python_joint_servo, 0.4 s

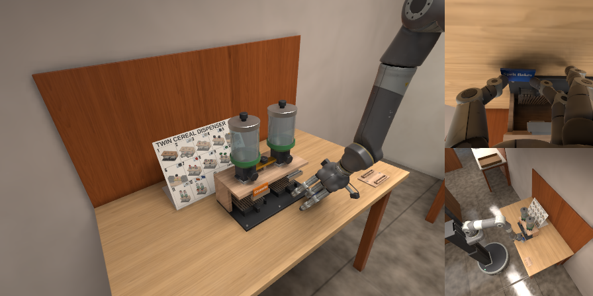R joints 26 68 6 109 -10 -29 -88, 608 -152 47, 50 1 -86, 2 100 2, 43, tips 0 -34 176, 30 99 175, 0 33 179, -30 95 177. Torso joints 920. Base. Camera 174 525 678, 76 -44 -48, -54 -84 -8
arm.servo_j([0.457, 1.185, 0.100, 1.900, -0.182, -0.510, -1.538])
arm.gripper.move(0.043)
arm.move_thumb(0.000, -0.034, 0.176)
arm.move_index(0.030, 0.099, 0.175)
arm.move_middle(0.000, 0.033, 0.179)
arm.move_ring(-0.030, 0.095, 0.177)
torso.move(0.920)
base.move(0.000, 0.000, 0.000)

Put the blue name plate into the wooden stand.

arm.servo_j([0.564, 1.086, 0.172, 2.090, -0.084, -0.608, -1.363])
arm.gripper.move(0.028)
arm.move_thumb(0.000, -0.024, 0.173)
arm.move_middle(0.000, 0.015, 0.174)
arm.move_ring(-0.030, 0.094, 0.177)
